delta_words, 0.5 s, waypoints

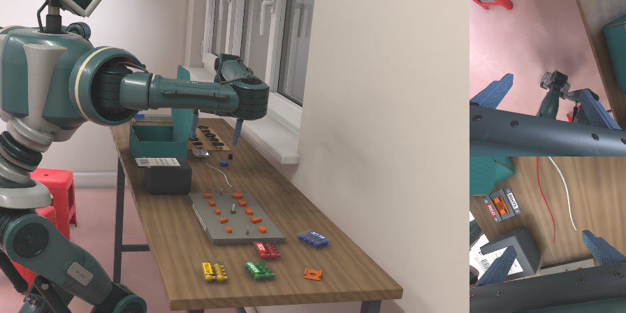R -20 447 1807, -11 99 6, 99 10 13, 110. L -464 420 2049, -1 100 0, 90 1 -44, 110. Base. Camera 584, 2 27 96, 100 -9 0

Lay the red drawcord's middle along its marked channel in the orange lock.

R right 9 down 4 away 3 tipnear 3 ccw 2 tipright 6 L up 1 B500500500
